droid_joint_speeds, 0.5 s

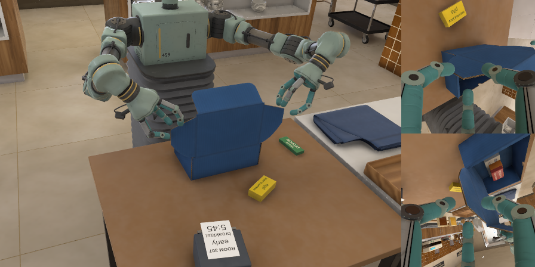R joints 79 23 -21 53 132 -141 -40, 648 -200 222, 11 67 -73, -52 67 54, 44, tips 0 -29 146, 26 15 146, -26 15 147. L joints 85 32 -50 58 -117 115 -68, 645 184 223, 12 -67 -73, 49 -60 63, 46, tips 0 31 146, 27 -15 146, -26 -15 146. Torso joints 265. Base. Camera 1517 -486 815, -76 33 -56, 37 93 4

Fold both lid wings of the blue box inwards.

[-0.11, -0.05, 0.03, 0.11, -0.11, 0.09, -0.02, 0.82, 0.000, 0.015, 0.000, -0.011, -0.008, 0.000, 0.011, -0.008, 0.000, -0.12, -0.05, 0.09, 0.09, -0.07, -0.06, 0.09, 0.79, 0.000, -0.012, 0.000, -0.011, 0.006, 0.000, 0.011, 0.004, 0.000, -0.001, 0.000, 0.000, 0.000]
